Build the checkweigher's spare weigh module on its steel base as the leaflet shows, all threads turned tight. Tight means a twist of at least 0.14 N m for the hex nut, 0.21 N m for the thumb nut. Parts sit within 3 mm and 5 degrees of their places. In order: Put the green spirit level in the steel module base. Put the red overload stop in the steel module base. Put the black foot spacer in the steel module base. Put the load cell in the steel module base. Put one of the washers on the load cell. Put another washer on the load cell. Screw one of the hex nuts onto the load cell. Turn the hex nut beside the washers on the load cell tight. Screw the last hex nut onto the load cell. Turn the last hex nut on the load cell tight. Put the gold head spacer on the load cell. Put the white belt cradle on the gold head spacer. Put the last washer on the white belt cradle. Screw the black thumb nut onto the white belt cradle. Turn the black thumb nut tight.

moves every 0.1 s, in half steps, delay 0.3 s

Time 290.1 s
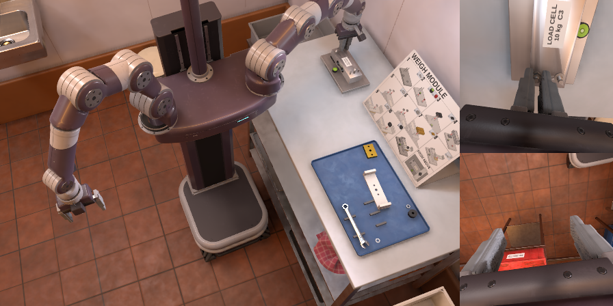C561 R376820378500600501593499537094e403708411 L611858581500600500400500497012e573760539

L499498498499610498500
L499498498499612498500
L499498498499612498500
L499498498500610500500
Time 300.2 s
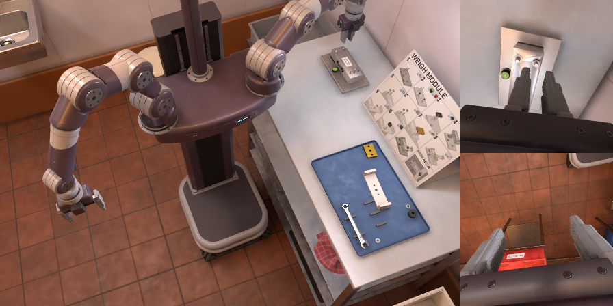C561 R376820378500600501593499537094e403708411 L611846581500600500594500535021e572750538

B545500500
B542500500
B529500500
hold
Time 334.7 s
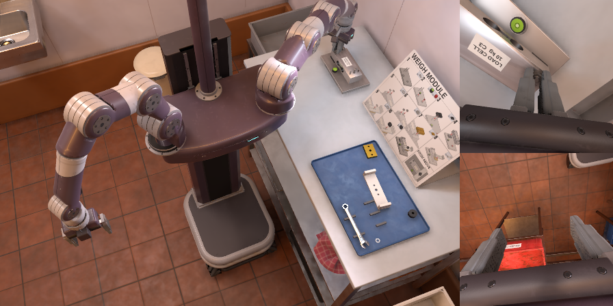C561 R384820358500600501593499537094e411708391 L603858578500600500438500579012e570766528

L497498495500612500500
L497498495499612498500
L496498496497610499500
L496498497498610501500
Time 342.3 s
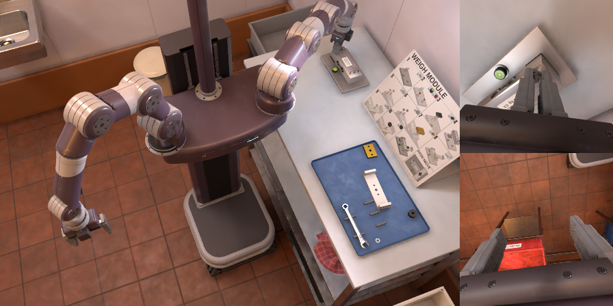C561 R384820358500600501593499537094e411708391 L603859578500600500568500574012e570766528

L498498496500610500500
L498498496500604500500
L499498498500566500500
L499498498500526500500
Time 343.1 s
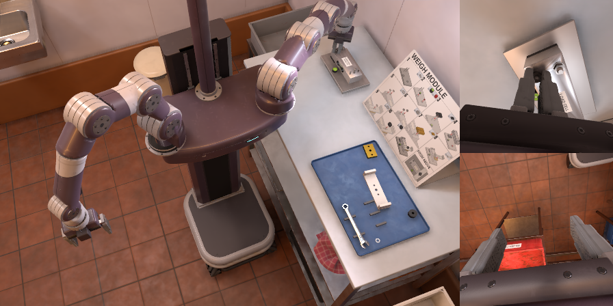C561 R384820358500600501593499537094e411708391 L602859578500600500596500473012e570766528

L499498498500500500500
hold
L501498497500492500500
L501498497500456500500
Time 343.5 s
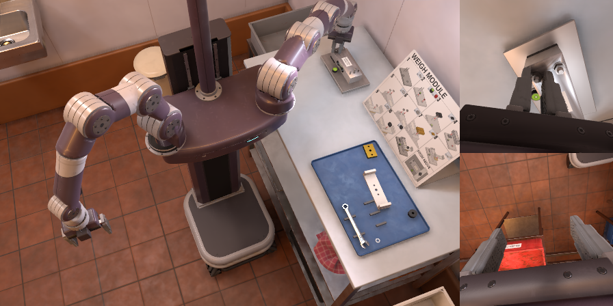C561 R384820358500600501593499537094e411708391 L602859578500600500596500473018e570766528

L501498497501414502500
L499498498501394502500
L499498498501390502500
L499498498501388502500
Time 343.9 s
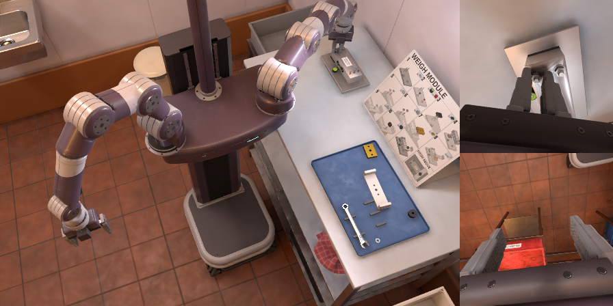C561 R384820358500600501593499537094e411708391 L603859578500600500600500504018e570766528

L499498498501388502500
L501498497503390501500
L501498497503390501500
L500498496500390500500
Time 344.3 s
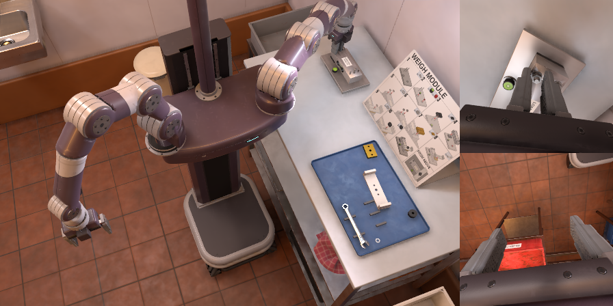C561 R384820358500600501593499537094e411708391 L602859578499600500566501575018e570766528

L498498496500388500500
L499498498500388500500
L499498498501390502500
L499498498501390502500
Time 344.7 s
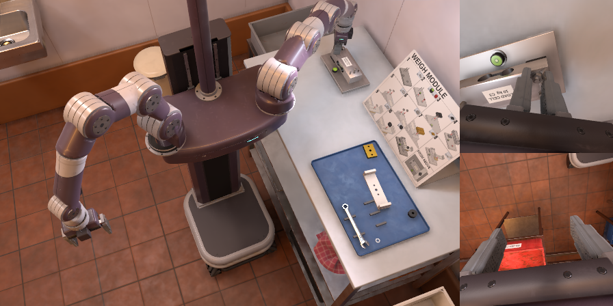C561 R384820358500600501593499537094e411708391 L602859578500600500492500600018e570766528

L501498497500390500500
L501498497500390500500
L499498498501388502500
L499498498501388502500
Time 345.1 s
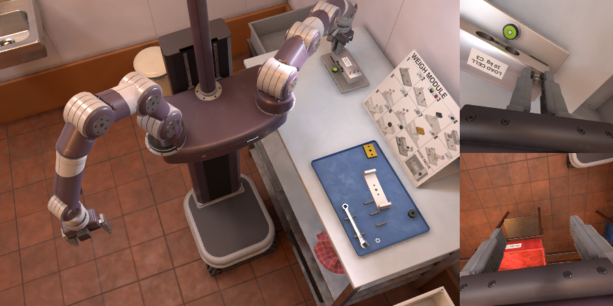C561 R384820358500600501593499537094e411708391 L602859578500600500423500564018e570766528

L499498498500390500500
L499498498500390500500
L501498497501390502500
L501498497503390501500
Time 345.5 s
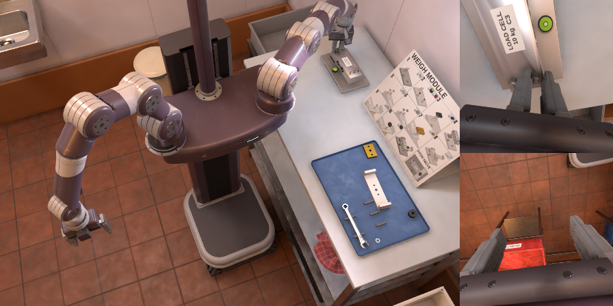C561 R384820358500600501593499537094e411708391 L602859578500600500401500488018e570766528

L501498497503390501500
L499498498501388502500
L499498498500388500500
L499498498502390499500
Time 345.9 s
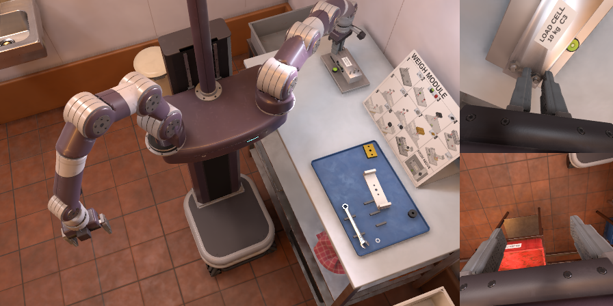C561 R384820358500600501593499537094e411708391 L602859578500600500439500420018e570766528

L499498498501396502500
L501496497501434502500
L501498497500474500500
hold
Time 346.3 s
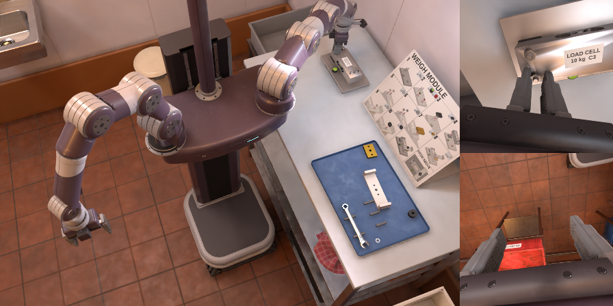C561 R384820358500600501593499537094e411708391 L602859578500600500514500401018e570766528

L499498498500500500482
hold
hold
hold
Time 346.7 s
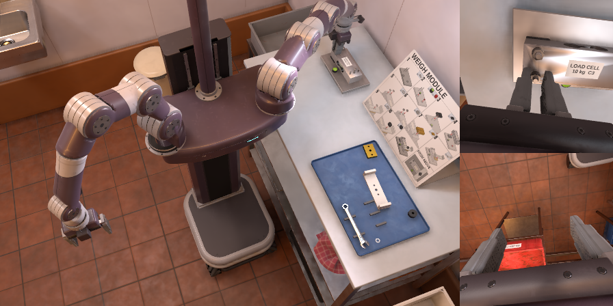C561 R384820358500600501593499537094e411708391 L602859578500600500526500403012e570766528

L501498497500508500500
L501498497500544500500
L501498497500584500500
L500498496499606498500
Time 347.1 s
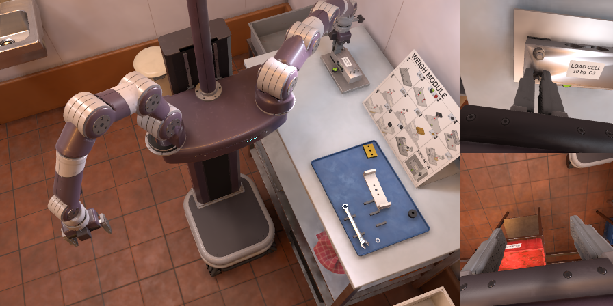C561 R384820358500600501593499537094e411708391 L602859578500600500524500403012e570766528

L500498496499610498500
L500498496499610498500
L500498496499610498500
L500498496499610498500
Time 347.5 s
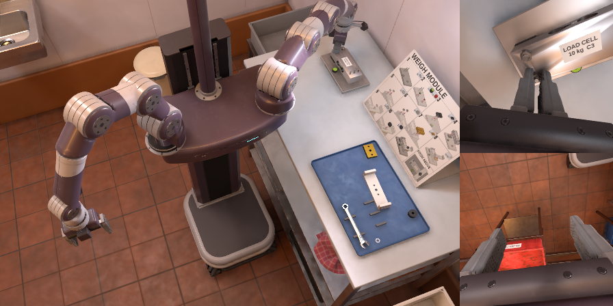C561 R384820358500600501593499537094e411708391 L602859578500600500457500410012e570766528

L500498496497610499500
L500498496497610499500
L499498494497610499500
L499498494499610498500
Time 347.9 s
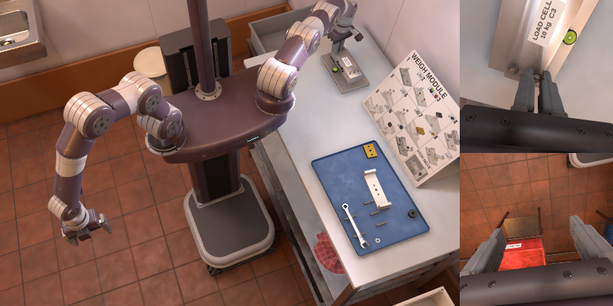C561 R384820358500600501593499537094e411708391 L602859578500600500406500467012e570766528

L499498494499610498500
L499498494497610499500
L497498495498610501500
L497498495500610500500
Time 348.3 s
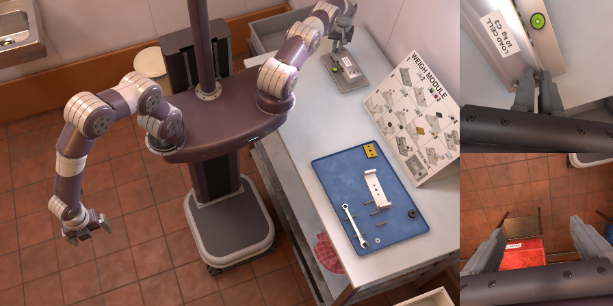C561 R384820358500600501593499537094e411708391 L603859578500600500410500544012e570766528

L497498495499610498500
L497498495497610499500
L497498495498610501500
L497498495500610500500
